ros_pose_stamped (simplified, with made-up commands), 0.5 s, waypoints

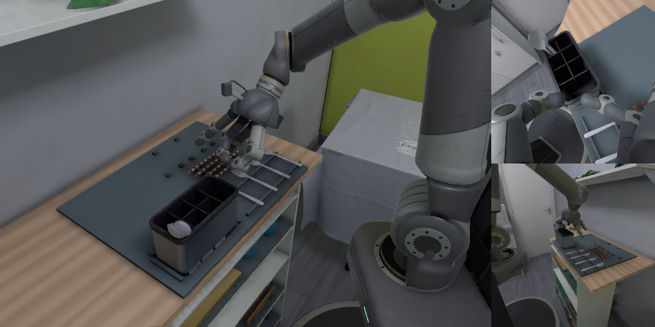R 420 -190 173, 47 49 -73, 42 -85 -30, 23, tips 0 -24 157, 30 124 158, 0 22 160, -30 115 165. Base. Camera 404 475 681, -3 -80 -60, -100 2 2
pose: {position: {x: 0.4198, y: -0.1895, z: 0.1726}, orientation: {x: -0.917, y: -0.162, z: -0.294, w: 0.216}}
gripper: {position: 0.0232}
thumb: {thumb_x: 0.0000, thumb_y: -0.0243, thumb_z: 0.1573}
index: {index_x: 0.0303, index_y: 0.1241, index_z: 0.1576}
middle: {middle_x: 0.0000, middle_y: 0.0223, middle_z: 0.1602}
ring: {ring_x: -0.0303, ring_y: 0.1153, ring_z: 0.1650}
base: {forward: 0.0000, left: 0.0000, turn_left: 0.000}

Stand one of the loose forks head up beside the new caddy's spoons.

pose: {position: {x: 0.3959, y: -0.2514, z: 0.1406}, orientation: {x: -0.980, y: 0.029, z: -0.139, w: 0.139}}
gripper: {position: 0.0238}
thumb: {thumb_x: 0.0000, thumb_y: -0.0247, thumb_z: 0.1575}
index: {index_x: 0.0303, index_y: 0.1244, index_z: 0.1566}
middle: {middle_x: 0.0000, middle_y: 0.0224, middle_z: 0.1601}
ring: {ring_x: -0.0303, ring_y: 0.1227, ring_z: 0.1591}
